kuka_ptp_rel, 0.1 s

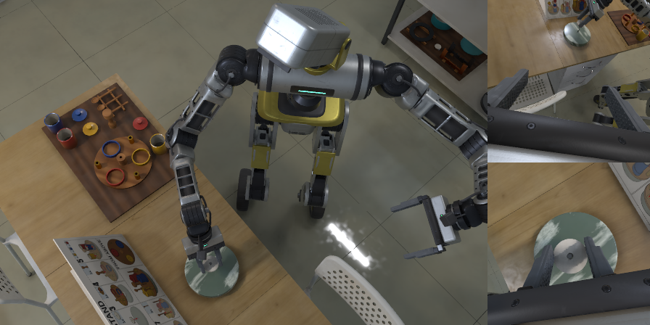R joints 26 31 -20 95 -137 79 -8, 536 -235 105, 44 25 -86, 48 -88 -1, 44. L joints 59 60 -31 93 -66 89 -42, 467 248 380, 16 -75 -65, -97 -24 4, 110. Torso joints 429. Base. Camera 864 -127 1511, -43 -3 -90, -10 99 2

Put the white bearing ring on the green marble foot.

R: PTP_REL {A1 -0.48, A2 -0.18, A3 -0.23, A4 -0.77, A5 -0.24, A6 -1.11, A7 -0.42}
R: GRIP(40.7)
